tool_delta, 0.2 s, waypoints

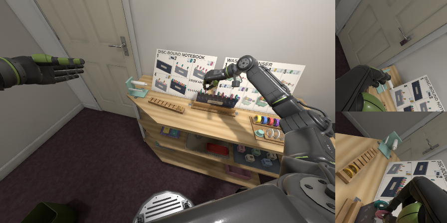R 230 389 555, -4 96 28, -92 -14 36, 0, tips 15 40 123, 17 54 125, 6 45 63, -10 42 56, -22 42 50. L -287 156 364, 78 20 59, 62 -34 -70, 96, tips 15 12 123, 21 -106 124, 4 -106 125, -13 -107 122, -28 -104 102. Base. Camera 545, 0 73 69, 100 0 0

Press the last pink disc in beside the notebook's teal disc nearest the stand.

R502499507501499502500t505523489i504477488m500499500r500500500l501499500 L500500500 B500500500
